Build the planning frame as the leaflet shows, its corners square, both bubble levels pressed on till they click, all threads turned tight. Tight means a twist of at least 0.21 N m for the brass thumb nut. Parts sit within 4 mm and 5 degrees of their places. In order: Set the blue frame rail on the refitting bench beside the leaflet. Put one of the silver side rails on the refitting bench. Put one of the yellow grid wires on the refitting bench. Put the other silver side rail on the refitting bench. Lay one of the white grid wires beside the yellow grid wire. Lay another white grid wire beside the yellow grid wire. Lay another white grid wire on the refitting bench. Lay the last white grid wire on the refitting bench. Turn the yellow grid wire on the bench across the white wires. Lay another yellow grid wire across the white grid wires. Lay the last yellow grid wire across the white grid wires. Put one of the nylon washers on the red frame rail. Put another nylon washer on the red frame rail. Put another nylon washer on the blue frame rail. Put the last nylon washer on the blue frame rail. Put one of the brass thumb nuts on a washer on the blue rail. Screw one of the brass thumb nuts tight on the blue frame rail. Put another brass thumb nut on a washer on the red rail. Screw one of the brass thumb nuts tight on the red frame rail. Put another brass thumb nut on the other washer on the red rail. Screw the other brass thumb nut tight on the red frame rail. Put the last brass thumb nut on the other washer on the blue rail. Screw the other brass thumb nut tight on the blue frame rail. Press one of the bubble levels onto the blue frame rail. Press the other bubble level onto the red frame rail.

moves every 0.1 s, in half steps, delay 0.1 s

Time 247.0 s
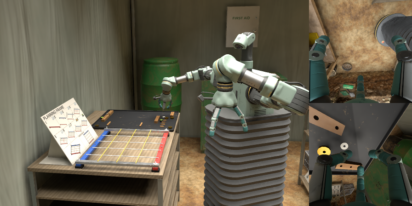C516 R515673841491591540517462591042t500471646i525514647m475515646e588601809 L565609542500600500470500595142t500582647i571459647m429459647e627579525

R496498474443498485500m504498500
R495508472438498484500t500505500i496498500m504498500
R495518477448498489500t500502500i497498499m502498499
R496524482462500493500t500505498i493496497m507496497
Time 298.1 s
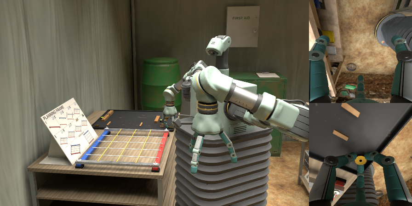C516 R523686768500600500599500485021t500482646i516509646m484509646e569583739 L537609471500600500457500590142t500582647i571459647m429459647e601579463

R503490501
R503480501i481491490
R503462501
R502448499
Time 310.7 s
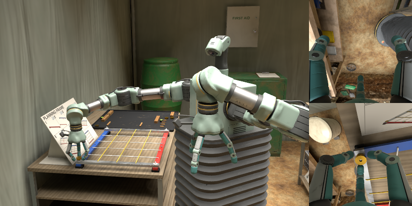C516 R398677628500600500569500573037t500474646i523514646m477513647e457606666 L538609471500600500457500590142t500582647i571459647m429459647e602579464

R503498501500346500500
R503498501500346500500
R503498501498346501500t500504500i496497500m504498500
R503498501500346500500
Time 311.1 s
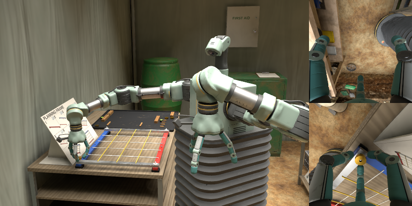C516 R398676628500600500480500598035t500475646i522513646m478513647e456604666 L538610471500600500457500590142t500582647i571459647m429459647e602579464

R504498501500346500500t500504500m504497500
R503498501500346500500t500504500i496498500m504497500
R503498501500370500500t500504500i496498500m504497500
R503498501500416500500t500502500i498499500m501500499
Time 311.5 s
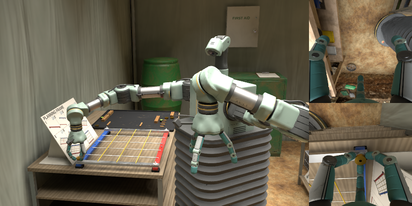C516 R398677628500600500419500558026t500480646i518510647m481510647e456602666 L538609471500600500457500590142t500582647i571459647m429459647e602579464

R503498501500486500500t500503498i495497497m506497497
R503498501500562500500t500509496i489493494m514494493
R501498504500618500500t500514493i483490490m520490489
R503496501500648500500i484492491
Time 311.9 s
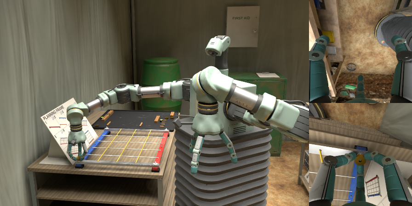C516 R398677628500600500415500553021t500481646i516508645m483510646e456602666 L538610471500600500457500590142t500582647i571459647m429459647e602579464

R503496501500658500500t500508496i489497495m511492494e502520493
R503496501500660500500t500509496i487496494m513490493
R503496501498660501500t500511495i485495492m515489491
R503496501500660500500t500512494i483493491m517488490
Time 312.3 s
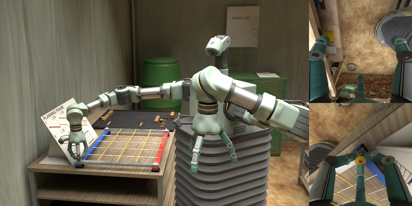C516 R398677628501600500486500599021t500482645i516508645m483510646e456604666 L537609471500600500457500590142t500582647i571459647m429459647e602579463

R503496501500660500500
R503496501500662500500i483494491
R503496501500662500500
R503496501501662502500
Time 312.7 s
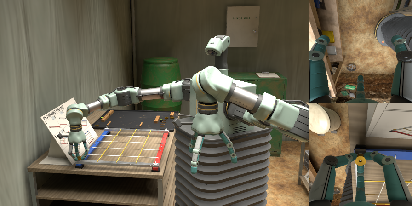C516 R398677628501600500568500573021t500482645i516508645m483510646e457606666 L537609471500600500457500590142t500582647i571459647m429459647e602579463

R503496501501660502500
R504496501501660502500
R504496501500660500500
R503496501500660500500i483494491m516487490
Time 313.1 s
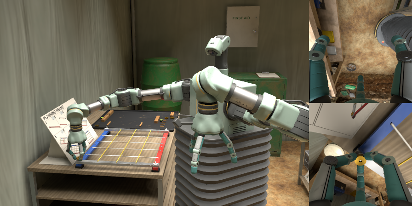C516 R398677628500600500598500482021t500482645i516508645m483510646e457609667 L538609471500600500457500590142t500582647i571459647m429459647e602579463

R503496501500662500500
R502496499500662500500
R502496499501662502500
R502496499501660502500
